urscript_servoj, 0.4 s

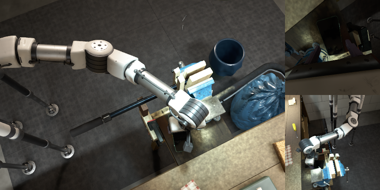R joints 18 80 65 54 -66 -103 -140, 737 -459 56, 1 -1 -100, -96 28 -1, 82. Torso joints 639. Camera 535 -547 955, 13 28 -95, 90 -43 0
servoj([0.3225, 1.3901, 1.1303, 0.9362, -1.1548, -1.7909, -2.4517])
rq_move(65)
set_torso([0.639])

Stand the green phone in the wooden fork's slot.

servoj([0.3040, 1.3403, 1.1397, 0.9611, -1.1272, -1.7616, -2.4601])
